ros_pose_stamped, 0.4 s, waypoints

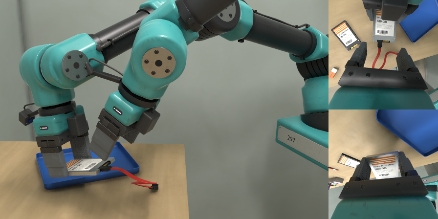R 802 -47 77, -14 15 -98, -71 -71 -1, 69. L 734 30 142, 30 -37 -88, -77 -64 0, 75. Camera 905 660 407, -37 -88 -30, -92 39 1
right_pose: {position: {x: 0.8018, y: -0.0468, z: 0.0765}, orientation: {x: -0.920, y: 0.379, z: 0.092, w: 0.044}}
right_gripper: {position: 0.0690}
left_pose: {position: {x: 0.7336, y: 0.0297, z: 0.1417}, orientation: {x: 0.878, y: -0.410, z: 0.223, w: 0.105}}
left_gripper: {position: 0.0750}

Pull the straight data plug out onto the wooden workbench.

right_pose: {position: {x: 0.7937, y: -0.0585, z: 0.0842}, orientation: {x: -0.900, y: 0.418, z: 0.114, w: 0.051}}
right_gripper: {position: 0.0593}
left_pose: {position: {x: 0.7435, y: 0.0157, z: 0.1434}, orientation: {x: 0.875, y: -0.409, z: 0.236, w: 0.109}}
